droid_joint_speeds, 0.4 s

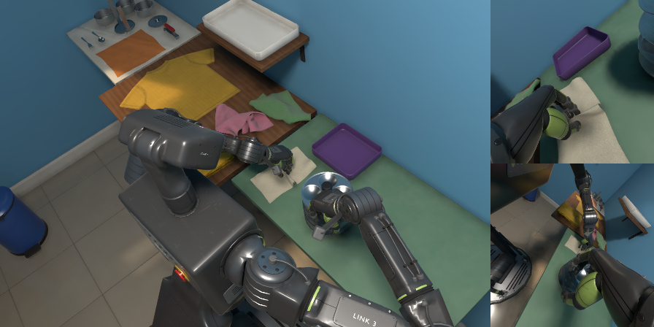R joints 69 73 -62 141 101 -64 -15, 279 -155 223, -1 -1 -100, 16 99 -1, 41, tips 15 19 124, 24 75 125, 6 74 126, -10 40 66, -21 39 60. L joints 50 50 -82 118 21 -68 75, 434 165 15, 0 -1 -100, -100 6 0, 9, tips 15 -32 125, 24 -54 126, 6 -57 125, -10 -40 66, -22 -39 60. Torso joints 442. Base. Camera -121 -529 1182, 33 55 -77, 72 -67 -18

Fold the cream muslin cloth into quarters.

[0.00, 0.00, 0.00, 0.00, 0.00, 0.00, 0.00, 0.58, 0.000, 0.000, 0.000, 0.000, 0.000, 0.000, 0.000, 0.000, 0.000, 0.000, 0.000, 0.000, 0.000, 0.000, 0.000, 0.00, 0.00, 0.00, 0.00, 0.00, 0.00, 0.00, 1.00, 0.002, -0.014, 0.001, 0.000, 0.012, -0.002, 0.000, 0.015, 0.000, 0.000, 0.000, 0.000, 0.000, 0.000, 0.000, 0.000, 0.000, 0.000, 0.000]
